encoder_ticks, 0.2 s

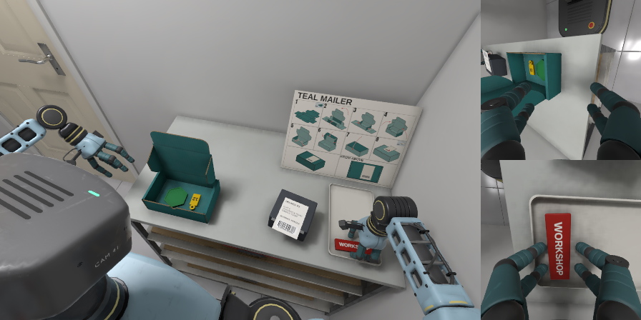R joints 69 93 -78 106 89 -81 9, 382 -472 822, -1 0 -100, 100 7 -1, 42, tips 19 -29 131, 19 29 131, -19 29 131, -19 -29 131. L joints 51 87 -45 108 123 -83 -70, 405 304 934, 0 -58 -82, 0 82 -58, 85, tips 19 51 131, 19 -51 131, -19 -50 131, -19 50 131. Torso joints 604. Base. Camera 47 -204 1548, 61 17 -78, 25 -97 -1
2831,3109,1158,3252,3056,1127,2146,42,19,-29,131,19,29,131,-19,29,131,-19,-29,131,2623,3034,1533,3273,3443,1098,1249,85,19,51,131,19,-51,131,-19,-50,131,-19,50,131,604,0,0,2048

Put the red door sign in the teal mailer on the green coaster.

2825,3113,1153,3257,3051,1139,2152,35,19,-27,131,19,27,131,-19,27,131,-19,-27,131,2623,3034,1533,3273,3443,1098,1249,85,19,51,131,19,-51,131,-19,-50,131,-19,51,131,604,0,0,2048
